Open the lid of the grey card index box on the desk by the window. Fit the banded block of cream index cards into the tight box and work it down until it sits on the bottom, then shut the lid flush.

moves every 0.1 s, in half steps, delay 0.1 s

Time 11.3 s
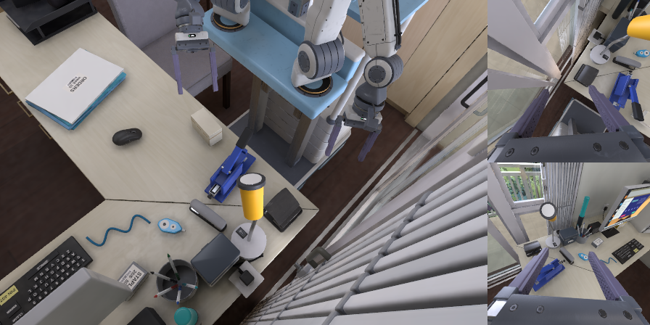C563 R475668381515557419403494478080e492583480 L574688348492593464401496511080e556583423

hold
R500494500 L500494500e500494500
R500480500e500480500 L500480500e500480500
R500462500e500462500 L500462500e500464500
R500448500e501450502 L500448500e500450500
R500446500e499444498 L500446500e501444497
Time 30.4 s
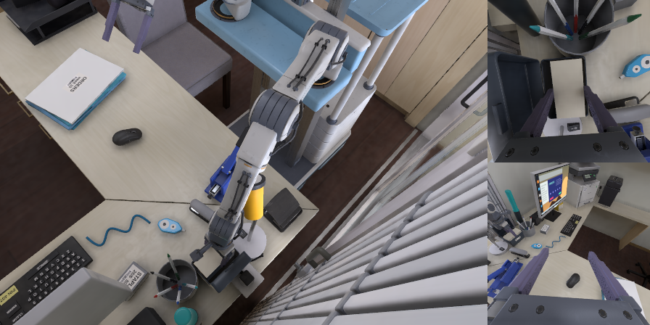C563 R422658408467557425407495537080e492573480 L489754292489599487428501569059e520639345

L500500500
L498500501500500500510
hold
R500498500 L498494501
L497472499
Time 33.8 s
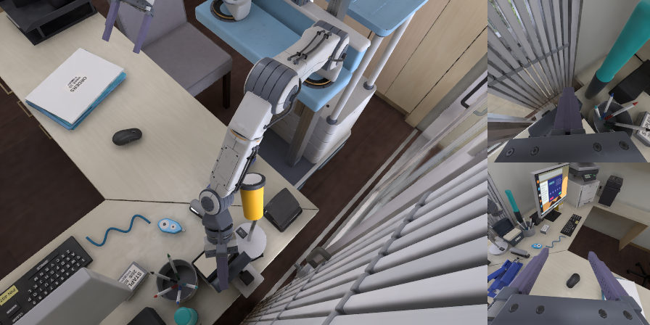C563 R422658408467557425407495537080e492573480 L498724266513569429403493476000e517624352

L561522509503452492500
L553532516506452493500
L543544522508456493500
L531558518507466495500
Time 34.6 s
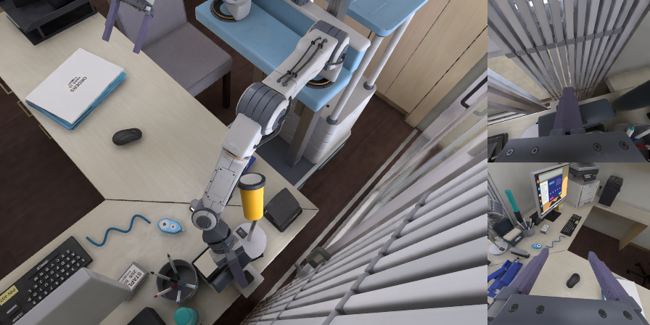C563 R422658408467557425407495537080e492573480 L511737269542570443419500441000e514640349

hold
hold
hold
L485492512
L471482524502500499500
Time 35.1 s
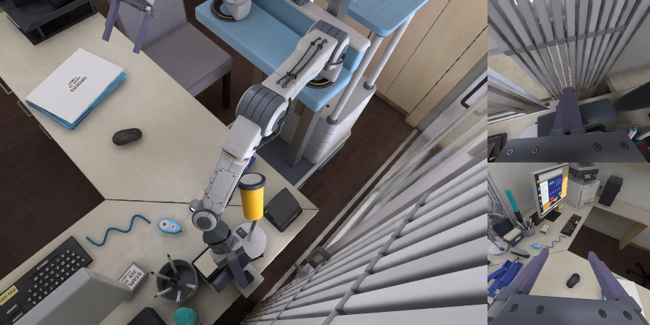C563 R422658408467557425407495537080e492573480 L511737270542570443419500441000e513640349

L457474538
L449472545
L444476554
L438484561
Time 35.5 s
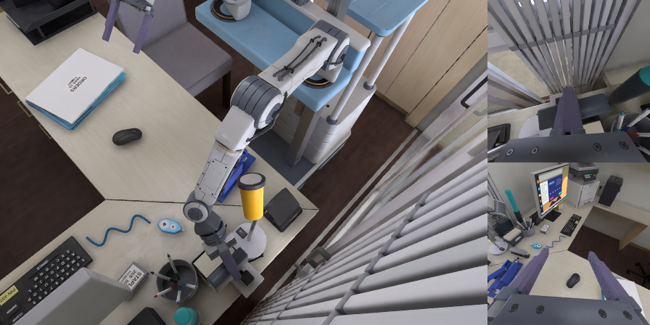C563 R422658408467557425407495537080e492573480 L504733276542571443419500441000e509636353

L435494564
L433508565
L434526562
L439542558
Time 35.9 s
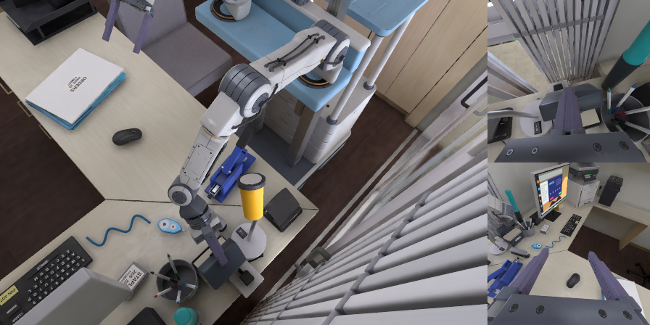C563 R422658408467557425407495537080e492573480 L494734286542571443419501441000e503636359

L450550547
L461552539
L473542525
L483534517
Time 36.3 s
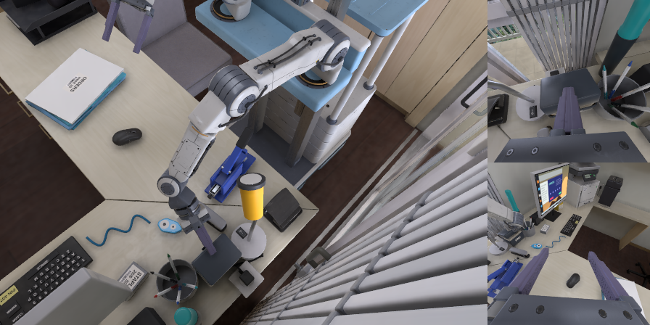C563 R422658408467557425407495537080e492573480 L487741293542571443419501441000e497643362

L491522510
L493516505
L497510503
L498510501
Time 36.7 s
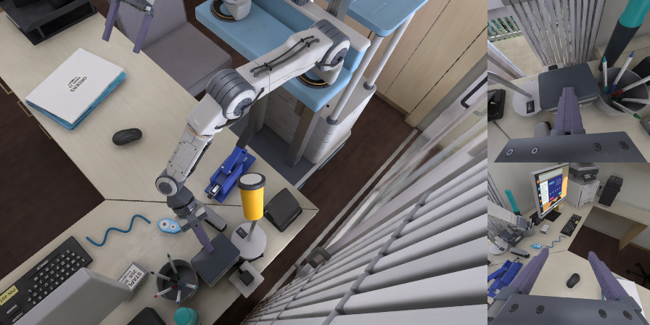C563 R422658408467557425407495537080e492573480 L485745294542571443419501441000e496646363

L500506500
hold
L500506500501500502500
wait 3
L499486503
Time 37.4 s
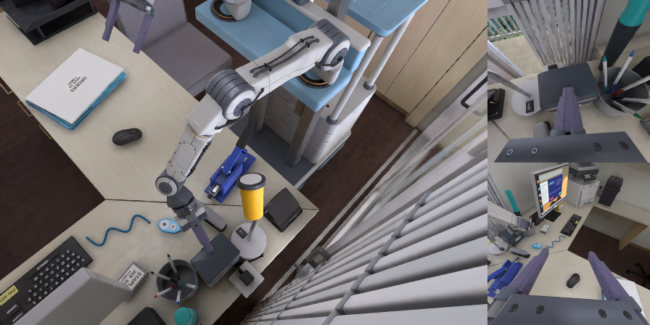C563 R422658408467557425407495537080e492573480 L485745294542570443419500441000e496646363

L492468507502500499540
L473454525500500500540
L451452545500500500540
L431458565500500500540
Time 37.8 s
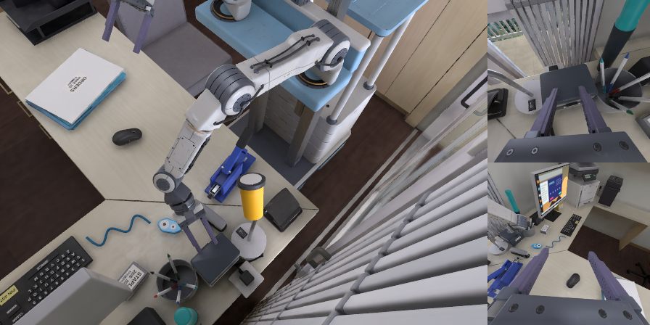C563 R422658408467557425407495537080e492573480 L482739297542571443419500441053e495641365

L422466575
L426472569
L441480557
L462488536
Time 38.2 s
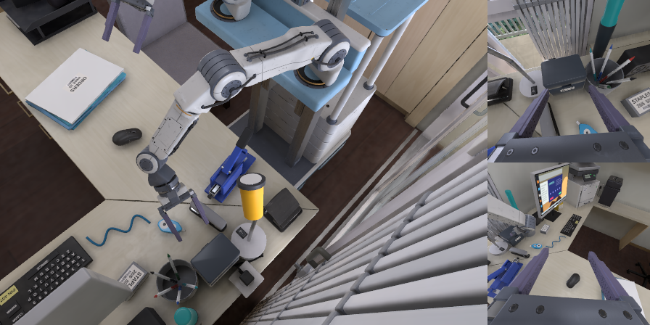C563 R422658408467557425407495537080e492573480 L471734308542571443419500441080e490640373

L480492521
hold
hold
hold
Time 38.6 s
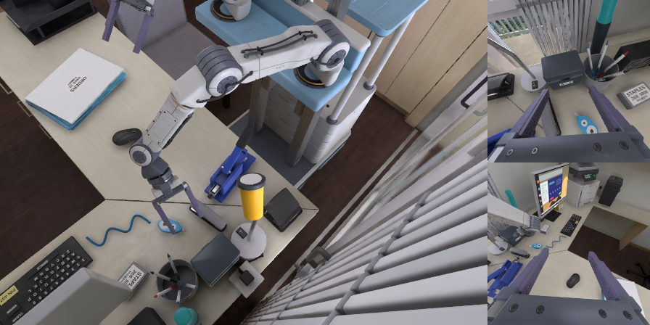C563 R422658408467557425407495537080e492573480 L468733311542571443419500441080e489640375

hold
hold
hold
hold
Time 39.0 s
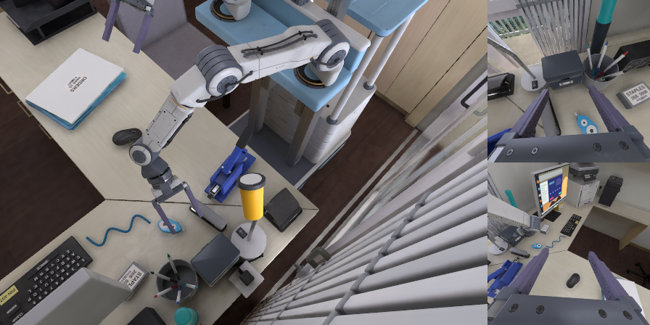C563 R422658408467557425407495537080e492573480 L468733311542571443419501441080e489640375

hold
hold
hold
hold
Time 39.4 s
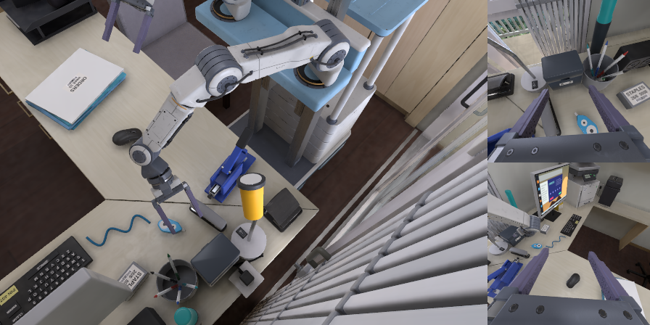C563 R422658408467557425407495537080e492573480 L468733311542571443419500441080e489640375

done
